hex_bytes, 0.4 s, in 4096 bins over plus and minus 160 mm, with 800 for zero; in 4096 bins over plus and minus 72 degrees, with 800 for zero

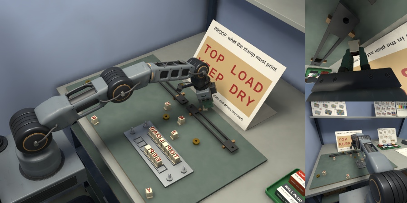R 229 1007 1061, 34 94 -2, 10 -1 100, 19. Base. Camera 1070, 0 69 73, 100 0 0

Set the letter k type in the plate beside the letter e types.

8E44DD60685E819904FFF800800800
